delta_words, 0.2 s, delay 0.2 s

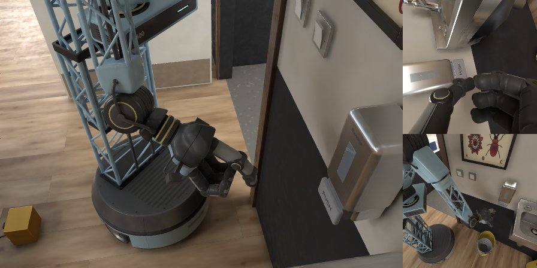R 78 591 435, 84 46 -30, -42 89 21, 0, tips 0 0 176, 30 14 132, 0 15 132, -30 14 132. Camera 1714, -2 72 69, 100 3 0

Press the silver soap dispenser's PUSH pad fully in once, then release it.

R right 16 down 11 away 2 tipaway 2 ccw 5 tipright 17t500500500i500500500m500500500r500500500
